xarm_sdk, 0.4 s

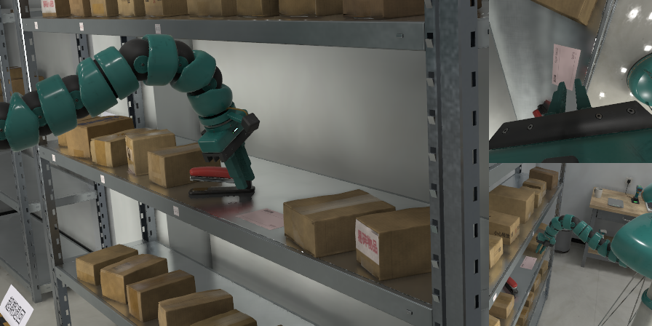R 571 340 96, 20 30 -93, -34 -87 -36, 18. Camera 935 -1113 469, -24 95 -22, 97 22 -8
arm.set_servo_cartesian([570.5, 339.7, 95.8, -159.1, -4.3, -22.9])
arm.set_gripper_position(137)

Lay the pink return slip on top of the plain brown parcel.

arm.set_servo_cartesian([588.9, 350.0, 94.8, -149.8, -6.4, -31.5])
arm.set_gripper_position(1)
